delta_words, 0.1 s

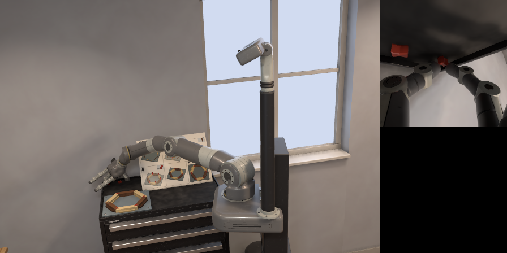R -568 979 2076, -59 75 31, -58 -12 -81, 7, tips 0 -17 176, 30 125 157, 0 13 178, -30 125 157. Base. Camera 1007, -2 30 95, 100 7 0

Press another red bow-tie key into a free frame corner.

R right 0 close 7t500504498i500497502m500493497r500495504
